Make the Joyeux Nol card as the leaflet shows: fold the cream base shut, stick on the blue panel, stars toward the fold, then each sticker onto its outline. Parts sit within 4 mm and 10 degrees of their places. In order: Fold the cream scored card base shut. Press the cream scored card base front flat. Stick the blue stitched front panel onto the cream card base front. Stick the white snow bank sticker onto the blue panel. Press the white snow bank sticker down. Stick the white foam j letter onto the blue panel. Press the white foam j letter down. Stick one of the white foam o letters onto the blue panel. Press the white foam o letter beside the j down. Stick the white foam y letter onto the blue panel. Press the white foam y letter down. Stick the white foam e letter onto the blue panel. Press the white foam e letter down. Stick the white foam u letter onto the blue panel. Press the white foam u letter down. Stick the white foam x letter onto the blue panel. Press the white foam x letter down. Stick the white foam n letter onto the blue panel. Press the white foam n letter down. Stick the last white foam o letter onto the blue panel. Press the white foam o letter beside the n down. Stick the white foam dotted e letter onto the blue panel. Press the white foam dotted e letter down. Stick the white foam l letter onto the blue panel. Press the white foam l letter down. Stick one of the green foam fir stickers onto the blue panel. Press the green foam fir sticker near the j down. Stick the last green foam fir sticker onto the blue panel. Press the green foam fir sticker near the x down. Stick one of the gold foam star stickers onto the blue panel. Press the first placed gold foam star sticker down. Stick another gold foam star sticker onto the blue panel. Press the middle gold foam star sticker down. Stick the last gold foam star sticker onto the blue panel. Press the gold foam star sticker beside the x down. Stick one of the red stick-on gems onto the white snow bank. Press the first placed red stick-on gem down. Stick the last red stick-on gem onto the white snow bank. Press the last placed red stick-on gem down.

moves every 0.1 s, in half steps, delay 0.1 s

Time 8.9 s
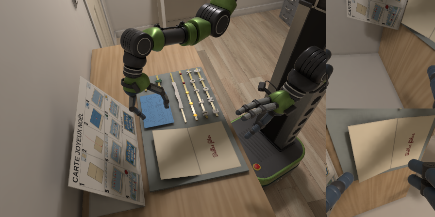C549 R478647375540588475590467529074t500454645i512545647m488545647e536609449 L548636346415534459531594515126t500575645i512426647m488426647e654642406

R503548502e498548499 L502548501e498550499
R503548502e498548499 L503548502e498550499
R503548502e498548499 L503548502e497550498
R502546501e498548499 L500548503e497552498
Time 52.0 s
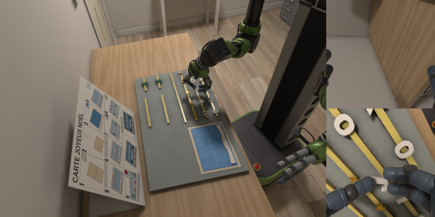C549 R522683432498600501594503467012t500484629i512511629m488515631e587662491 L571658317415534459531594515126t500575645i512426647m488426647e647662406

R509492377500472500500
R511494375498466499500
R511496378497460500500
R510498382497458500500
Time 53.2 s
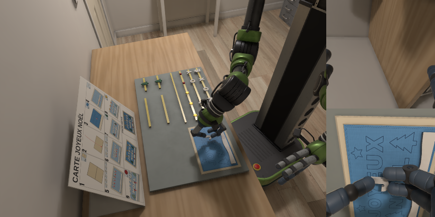C549 R526683367498600500596502529012t500484629i512511629m488515631e574650453 L571658317415534459531594515126t500575645i512426647m488426647e647662406

R507512407
R505512425
R504512446
R504510463
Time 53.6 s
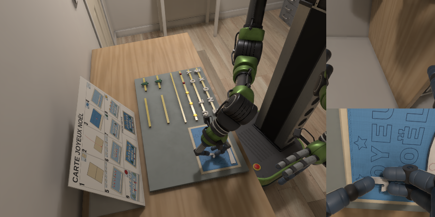C549 R527686351498600500595502532012t500484629i512511629m488515631e572640439 L571658317415534459531594515126t500575645i512426647m488426647e647662406

R502506480
hold
hold
hold
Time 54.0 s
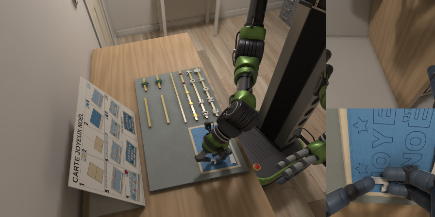C549 R527687347498600499595502532012t500484629i512511629m488515631e571637435 L571658317415534459531594515126t500575645i512426647m488426647e647662406

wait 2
R500504503500498500500
R499508504
R499512504
R499510504
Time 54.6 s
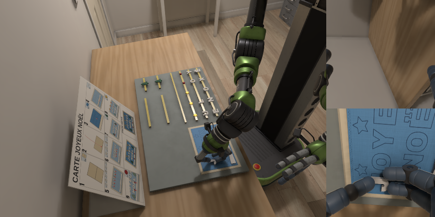C549 R527688347498600499595502532012t500484629i512511629m488515631e571637435 L571658317415534459531594515126t500575645i512426647m488426647e647662406

R500506503
hold
hold
Rm500497499
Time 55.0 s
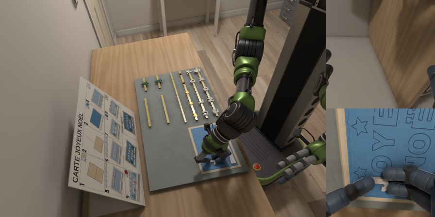C549 R527689347498600499595502532012t500484629i512511629m488515631e571637435 L571658317415534459531594515126t500575645i512426647m488426647e647662406

Rt500501500m500499500
Rt500499500i500501500m500501500
Rt500497500i500502500m500502500
Rt500496500i500504500m500504500
Rt500496500i500504500m500504500
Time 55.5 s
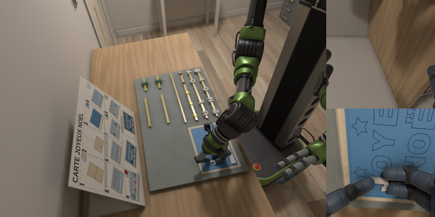C549 R527689347498600499595502532013t500483629i512512629m488516631e571637435 L571658317415534459531594515126t500575645i512426647m488426647e647662406

Rt500498500i500505500
Ri500504501
Rm500500499
R500490503i500502501
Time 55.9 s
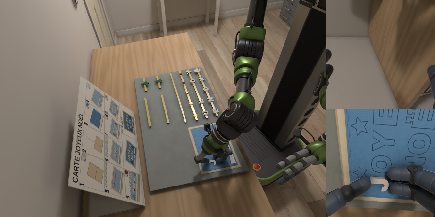C549 R527689347498600499595502532021t500480629i512517629m488519631e571637435 L571658317415534459531594515126t500575645i512426647m488426647e647662406

R503484502501500498500
R518484503504500488500
R529490504507500476500
R527498504506500477500
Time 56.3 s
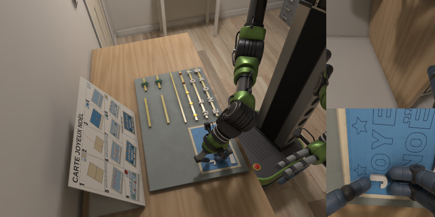C549 R528688347500600500595500532022t500480629i512519630m488519630e571636435 L571658317415534459531594515126t500575645i512426647m488426647e647662406

R515504503
R505510503
R502514504
R500512503
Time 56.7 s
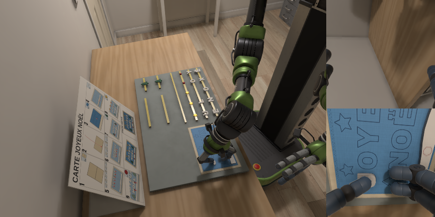C549 R531688347510600503594490532022t500480629i512519630m488519630e570635433 L571658317415534460531594515126t500575645i512426647m488426647e647662406

Rt500499501
Rt500498502
hold
Rt500497503
R504506505
R504496505t500496504
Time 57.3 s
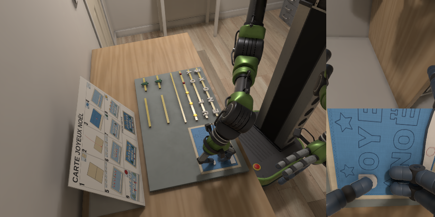C549 R531689347509600502594491532020t500482628i512519630m488519630e570634433 L571658317415534460531594515126t500575645i512426647m488426647e647662406

R504486508
R503474524t500496503
R502464546
R501464577t500501499
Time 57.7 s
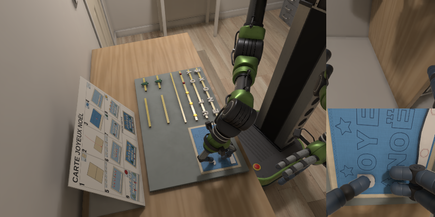C549 R531686349509600503594490532024t500478631i512519630m488519630e570636434 L571658317415534460531594515126t500575645i512426647m488426647e647662406

R501472602502502501500t500502498
R501480619500504503500
R499486625501506506500
R501490626500508507500
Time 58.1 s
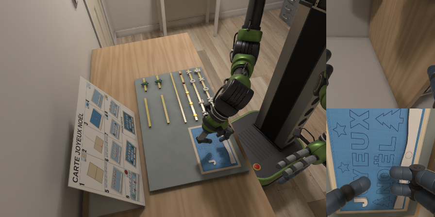C549 R531681366508600502595492531023t500479630i512519630m488519630e572646446 L571658317415534460531594515126t500575645i512426647m488426647e647662406

R501494626500510507500
R501496626499510509500
R500498628499510509500
R501500626499510509500
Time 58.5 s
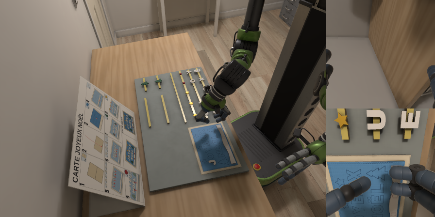C549 R532680388503600500597497526023t500479629i512519630m488519630e577655464 L571658317415534460531594515126t500575645i512426647m488426647e647662406

R501502626500510507500
R503504627500508507500
R501506626501508506500
R502508624
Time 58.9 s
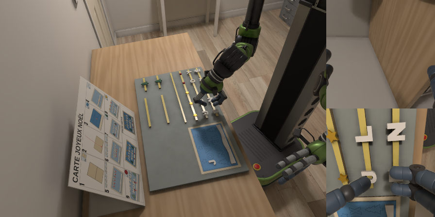C549 R532681410499600499598502520023t500479629i512519630m488519630e584661482 L571658317415534460531594515126t500575645i512426647m488426647e647662406

R502510622500504503500
R501512609
R503514593
R502514570
